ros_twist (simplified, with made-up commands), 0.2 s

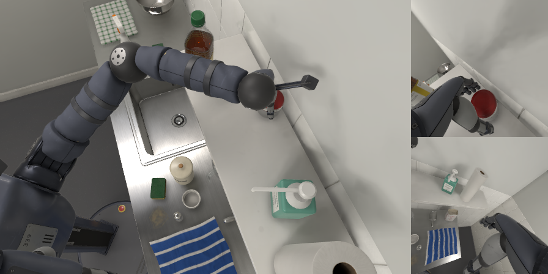R 369 59 734, 0 0 -100, 100 0 0, 96, tips 15 -12 123, 21 106 124, 4 106 125, -13 107 122, -28 104 102. L 568 557 545, 29 5 -96, 31 -95 5, 84, tips 15 3 124, 21 -96 125, 4 -97 125, -12 -97 122, -28 -99 105. Camera 534 146 1176, -14 36 -92, 95 33 -1

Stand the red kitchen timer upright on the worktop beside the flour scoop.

right_twist: {linear: {x: 0.000, y: 0.000, z: 0.000}, angular: {x: 0.00, y: 0.00, z: 0.00}}
right_gripper: {position: 0.096}
right_thumb: {thumb_x: 0.000, thumb_y: 0.000, thumb_z: 0.000}
right_index: {index_x: 0.000, index_y: 0.000, index_z: 0.000}
right_middle: {middle_x: 0.000, middle_y: 0.000, middle_z: 0.000}
right_ring: {ring_x: 0.000, ring_y: 0.000, ring_z: 0.000}
right_little: {little_x: 0.000, little_y: 0.000, little_z: 0.000}
left_twist: {linear: {x: 0.032, y: 0.015, z: -0.064}, angular: {x: 0.00, y: 0.00, z: 0.00}}
left_gripper: {position: 0.075}
left_thumb: {thumb_x: 0.000, thumb_y: -0.010, thumb_z: 0.000}
left_index: {index_x: 0.000, index_y: 0.007, index_z: 0.000}
left_middle: {middle_x: 0.000, middle_y: 0.006, middle_z: 0.000}
left_ring: {ring_x: 0.000, ring_y: 0.005, ring_z: 0.000}
left_little: {little_x: 0.000, little_y: 0.010, little_z: 0.000}
